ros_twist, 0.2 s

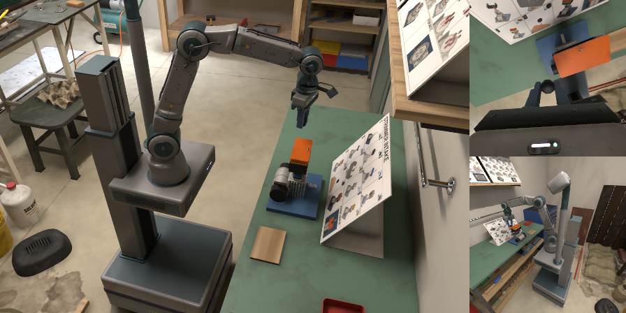R 521 129 256, -1 1 -100, -26 -96 -1, 26. Base. Camera 621 -967 987, -23 74 -63, 96 30 0

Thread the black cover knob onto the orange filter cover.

twist: {linear: {x: 0.029, y: -0.091, z: 0.004}, angular: {x: 0.02, y: -0.04, z: 0.68}}
gripper: {position: 0.021}
cmd_vel: {linear: {x: 0.000, y: 0.000}, angular: {z: 0.00}}
